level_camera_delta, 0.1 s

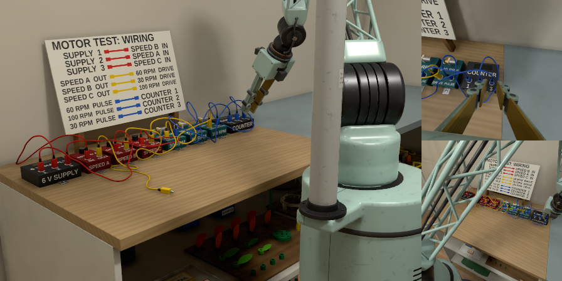R 138 404 1880, -38 84 38, 73 2 68, 30. Camera 489, -1 27 96, 100 2 0

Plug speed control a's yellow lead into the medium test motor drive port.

R504459484497503507502
